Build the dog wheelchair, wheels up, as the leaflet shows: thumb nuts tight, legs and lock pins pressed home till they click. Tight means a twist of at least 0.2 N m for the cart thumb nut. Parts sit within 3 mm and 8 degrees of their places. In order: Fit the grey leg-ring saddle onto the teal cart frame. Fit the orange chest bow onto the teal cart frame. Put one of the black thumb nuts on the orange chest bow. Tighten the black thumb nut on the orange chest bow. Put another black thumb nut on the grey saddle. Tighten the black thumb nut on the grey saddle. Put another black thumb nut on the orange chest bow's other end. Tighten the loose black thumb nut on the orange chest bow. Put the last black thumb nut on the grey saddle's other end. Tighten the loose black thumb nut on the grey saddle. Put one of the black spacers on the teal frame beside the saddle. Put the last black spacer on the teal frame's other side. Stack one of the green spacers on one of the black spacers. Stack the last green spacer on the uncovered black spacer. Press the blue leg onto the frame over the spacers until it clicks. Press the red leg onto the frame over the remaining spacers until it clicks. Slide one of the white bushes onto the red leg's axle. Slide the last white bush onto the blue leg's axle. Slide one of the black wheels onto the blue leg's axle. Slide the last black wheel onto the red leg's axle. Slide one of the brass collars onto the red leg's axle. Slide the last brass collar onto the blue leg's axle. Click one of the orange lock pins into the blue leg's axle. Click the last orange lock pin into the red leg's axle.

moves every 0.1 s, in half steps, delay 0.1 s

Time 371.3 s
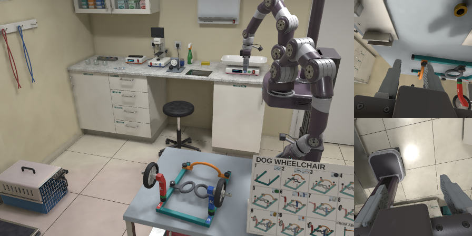C526 R613642731501600499530500596094e635531692 L604694523453580537440502420042e630580515

L536518552486576481500
L534516538485576486500
L531514526486576488500
L524514518489578491500
L520514511492578494500
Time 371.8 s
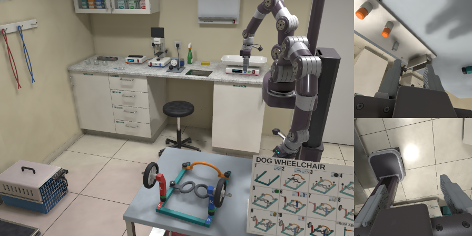C526 R613642731501600499530500596094e635531692 L612698532491589545404504472042e620578515

L517514507497578497500
L513512502499578496500
L510512499503578497500
L509512495507578496500
L510510491508578493500
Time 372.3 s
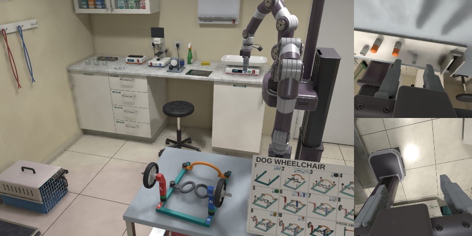C526 R613642731501600499530500596094e635531693 L616702533528588537414506551042e601582517

L509510483510576491500
L509510474511574488500
L507510467510574484500
L503510455509576481500
L498510444508574479500
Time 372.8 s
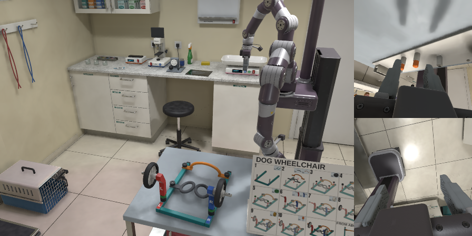C526 R613642731501600499530500596094e635531693 L618705526556581517463505593042e590588521

L487510435506574477500
L476512426503574476500
L464512421499570475500
L456512423497564478500
L459510439497550484500
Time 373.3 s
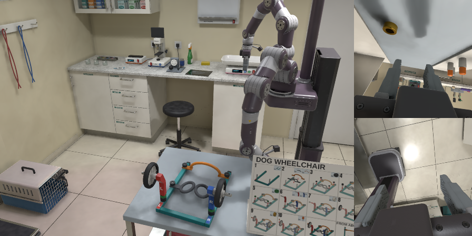C526 R613642731501600499530500596094e635531693 L610709504571565472536500593042e576603528

L468508462495534491500
L479504477496520495500
L490502488497512497500
L496500495
hold
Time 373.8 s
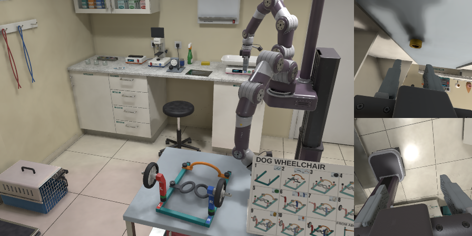C526 R613642731501600499530500596094e635531693 L605711498568560458553500585042e573608531

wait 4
L504498501
hold
hold
hold
L496514499
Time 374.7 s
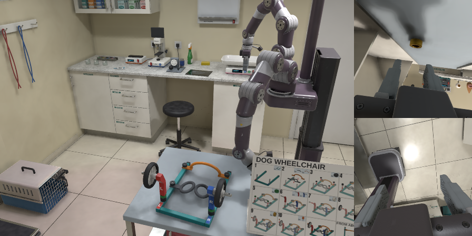C526 R613642731501600499530500596094e635531693 L605710498568560458553500585042e574608531

L491530498
L494532500
L498528501
L502522499
L502514499
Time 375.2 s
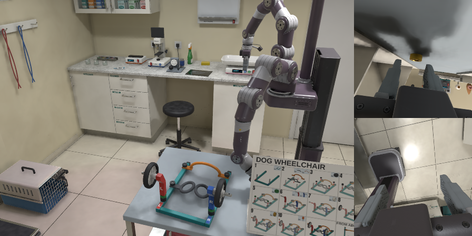C526 R612642731501600499530500596094e635531693 L604718498568560458552500585042e573616531

L501506502
hold
hold
L502498499500500500460
L502500499500500500460
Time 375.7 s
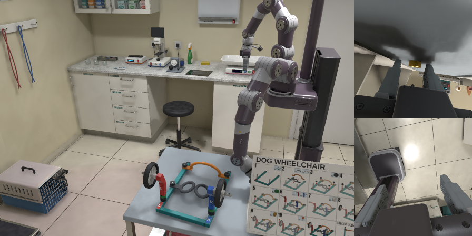C526 R613642731501600499530500596094e635531693 L604719498568560458553500585042e573617531

L502500501500500500463
hold
hold
hold
L501484502
L502468501502500501500
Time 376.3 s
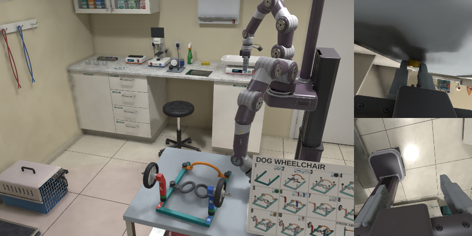C526 R613642731501600499530500596094e635531693 L604719498568560458553500585021e573615531

L507456508507496502500
L512446517512492505500
L512428526520488511500
L509408531528484517500
L501398531530480524500
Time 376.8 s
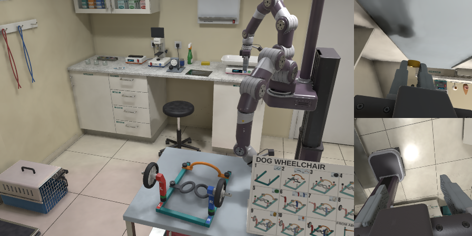C526 R612642731501600499530500596094e635531693 L605703502565570469548493587021e576591528

L490394530532480530500
L479394521530484537500
L471396509525486543500
L465394496520486544500
L464396484515488543500
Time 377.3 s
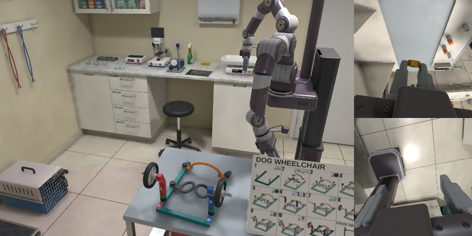C526 R613642731501600499530500596094e635531693 L600675507539592497540486591021e592553530

L464396471509492543500
L466398462506494540500
L465408452504494534500
L458424444503494532500
L446452431503496532500
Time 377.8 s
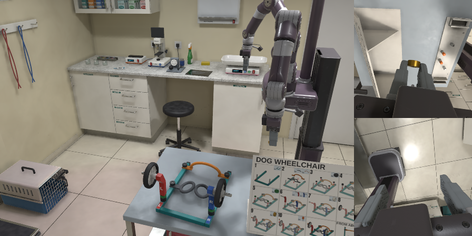C526 R613642731501600499530500596094e635531693 L592650499507600504537494593021e604538536

L432476420503500532500
L422502415505502536500
L421524417503502539500
L425546424499502540500
L432564433498502540500
